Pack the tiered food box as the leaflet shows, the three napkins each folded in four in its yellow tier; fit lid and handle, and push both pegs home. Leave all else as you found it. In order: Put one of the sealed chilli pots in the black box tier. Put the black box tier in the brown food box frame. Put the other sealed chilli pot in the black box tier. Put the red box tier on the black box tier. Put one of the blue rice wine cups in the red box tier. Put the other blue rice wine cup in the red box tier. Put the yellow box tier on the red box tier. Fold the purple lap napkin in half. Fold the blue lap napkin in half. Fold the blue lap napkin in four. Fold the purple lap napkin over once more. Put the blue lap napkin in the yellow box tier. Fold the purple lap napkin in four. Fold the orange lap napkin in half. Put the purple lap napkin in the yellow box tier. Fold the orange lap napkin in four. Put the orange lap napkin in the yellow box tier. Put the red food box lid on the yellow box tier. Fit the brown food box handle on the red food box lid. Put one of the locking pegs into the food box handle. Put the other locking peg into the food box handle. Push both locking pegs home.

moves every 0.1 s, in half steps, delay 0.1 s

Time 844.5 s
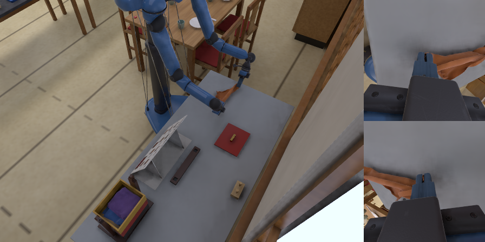C555 R574875533530585543454553429002e493808556 L612875591471585455453447430002e558808652

R507508493 L508508495
hold
L500500500501500502500
R500498500
L501498502
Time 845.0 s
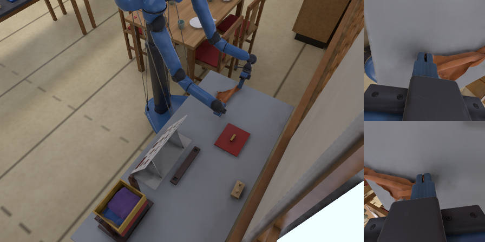C555 R575876532530585544454553429002e497806554 L613877590470584456453447430002e561806650

L501498502500500500507
hold
hold
hold
L500498500500500500506
L502494503
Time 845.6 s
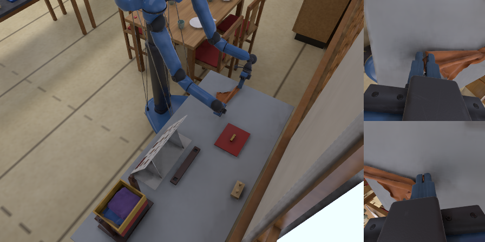C555 R575876532530585544454553429002e497806554 L613876590470584456453447429009e561806650

L504488507
L505486511
L506484513499500498505
L506482513
L507482510
